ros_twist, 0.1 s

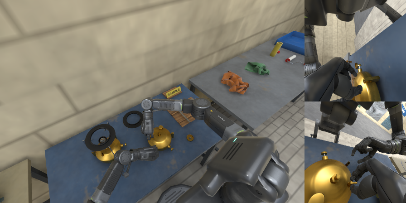R 457 -2 105, -1 0 -100, -81 59 0, 10, tips 12 33 124, 23 54 124, 6 62 127, -10 42 56, -22 42 51. L 364 42 97, 43 -57 -71, 76 65 -6, 15, tips 15 -26 125, 15 -68 125, 7 -43 74, -10 -40 66, -22 -39 60. Base. Camera 39 205 939, 59 -33 -74, -54 -84 -5

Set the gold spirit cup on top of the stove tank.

right_twist: {linear: {x: 0.000, y: 0.000, z: 0.000}, angular: {x: 0.00, y: 0.00, z: 0.00}}
right_gripper: {position: 0.023}
right_thumb: {thumb_x: 0.010, thumb_y: 0.003, thumb_z: 0.000}
right_index: {index_x: 0.000, index_y: 0.000, index_z: 0.000}
right_middle: {middle_x: 0.000, middle_y: 0.000, middle_z: 0.000}
right_ring: {ring_x: 0.000, ring_y: -0.001, ring_z: 0.017}
right_little: {little_x: -0.004, little_y: 0.003, little_z: 0.012}
left_twist: {linear: {x: 0.000, y: 0.000, z: 0.000}, angular: {x: 0.00, y: 0.00, z: 0.00}}
left_gripper: {position: 0.015}
left_thumb: {thumb_x: 0.000, thumb_y: 0.000, thumb_z: 0.000}
left_index: {index_x: 0.000, index_y: 0.000, index_z: 0.000}
left_middle: {middle_x: 0.000, middle_y: 0.000, middle_z: 0.000}
left_ring: {ring_x: 0.000, ring_y: 0.000, ring_z: 0.000}
left_little: {little_x: 0.000, little_y: 0.000, little_z: 0.000}
cmd_vel: {linear: {x: 0.000, y: 0.000}, angular: {z: 0.00}}
